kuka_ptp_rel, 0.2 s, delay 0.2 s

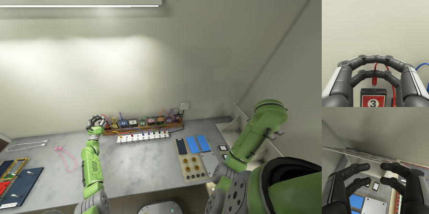R joints 46 2 43 105 100 148 -135, 356 -593 331, 16 -62 -77, -97 -26 0, 20, tips 18 -18 131, 18 18 131, -18 18 131, -18 -18 131. L joints 24 -2 27 57 135 -38 -22, 691 350 215, 98 -5 21, -6 -100 3, 0, tips 19 4 131, 18 -4 132, -18 -7 131, -18 6 131. Torso joints 803. Base. Camera 114 -13 804, 71 -11 -69, -15 -99 0

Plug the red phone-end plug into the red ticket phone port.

R: GRIP(20.5)
L: PTP_REL {A1 -0.16, A2 -0.83, A3 0.67, A4 0.44, A5 -1.50, A6 1.24, A7 0.05}
